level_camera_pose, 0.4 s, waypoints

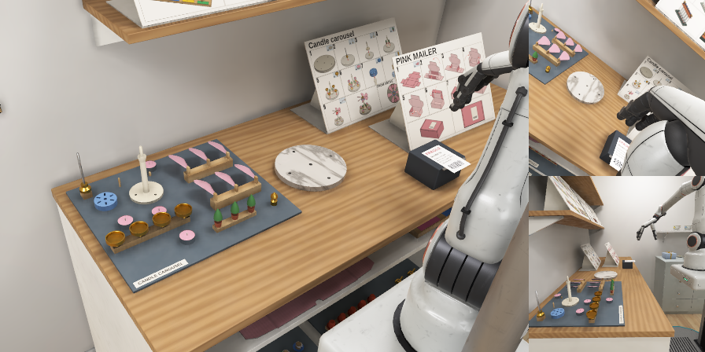R 520 569 995, 0 100 0, -61 0 79, 136, tips 21 -16 175, 30 148 177, 6 149 178, -18 150 173, -40 147 146. Base. Camera 898, 2 60 80, 100 -4 0
R630642499500600500439500579136t500500500i500500500m500500500r500500500l500500500 B500500500

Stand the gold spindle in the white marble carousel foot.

B526492489
